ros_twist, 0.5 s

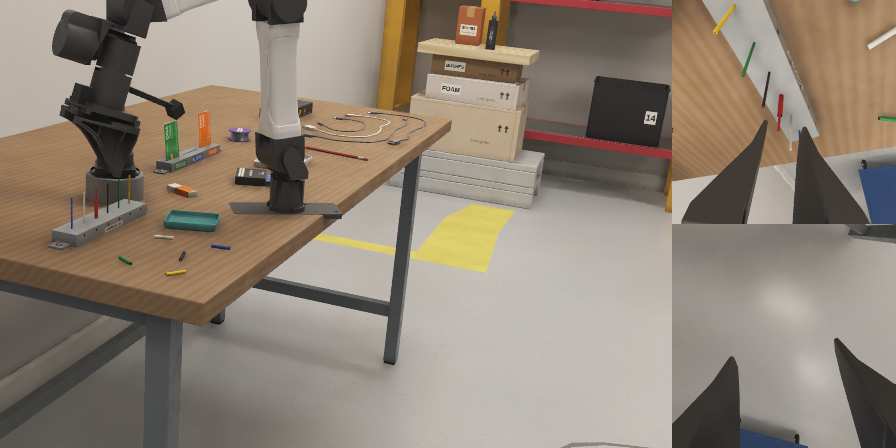R 401 -293 117, 2 2 -100, -7 100 2, 75. L 171 -5 100, 13 -26 -96, 92 40 1, 26. Camera 1537 -30 459, -92 26 -30, 25 96 8

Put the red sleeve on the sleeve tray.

right_twist: {linear: {x: 0.000, y: 0.000, z: 0.000}, angular: {x: 0.00, y: 0.00, z: 0.00}}
right_gripper: {position: 0.075}
left_twist: {linear: {x: 0.015, y: -0.050, z: -0.059}, angular: {x: -0.01, y: 0.01, z: -0.01}}
left_gripper: {position: 0.026}
